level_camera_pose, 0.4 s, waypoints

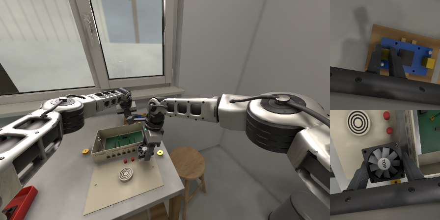R -80 368 321, -28 95 -11, -33 1 94, 59. L -247 389 628, -16 89 42, 94 0 35, 15. Base. Camera 427, 0 48 88, 100 0 0
R480592330472595489467501594059 L438597407484589542594500535015 B500500500

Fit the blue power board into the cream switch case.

R480592330472595489467501594047 L439594407484589542594500535000
